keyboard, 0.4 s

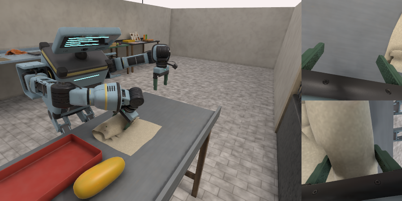R -151 496 791, -44 85 31, -70 -53 48, 84. L 74 363 1015, 1 100 0, -57 0 -82, 110. Base. Camera 541, 1 42 91, 100 -3 0

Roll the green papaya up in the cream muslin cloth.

R> a2 w2 i1 j1 z19
